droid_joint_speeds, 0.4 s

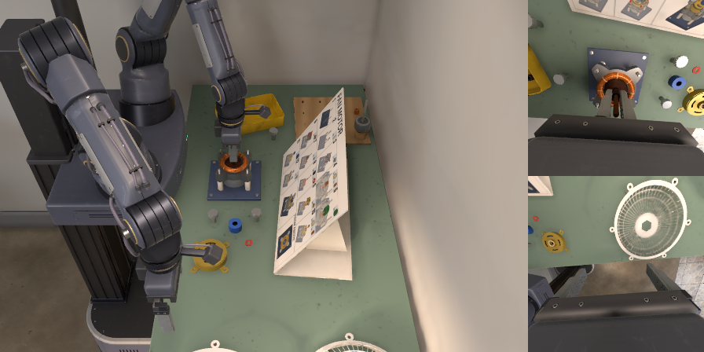R joints 21 1 -37 101 -11 62 -53, 231 -542 256, 0 0 -100, 0 -100 0, 110. L joints -47 45 -9 118 -17 32 56, 315 -20 108, 0 0 -100, 0 -100 0, 14. Torso joints 581. Base. Camera 402 -1026 1086, 0 69 -73, 100 0 0

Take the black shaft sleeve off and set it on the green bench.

[0.00, 0.00, 0.00, 0.00, 0.00, 0.00, 0.00, 0.00, -0.05, -0.48, 0.07, -0.10, 0.09, 0.59, -0.09, 1.00, 0.000, 0.000, 0.000, 0.000]
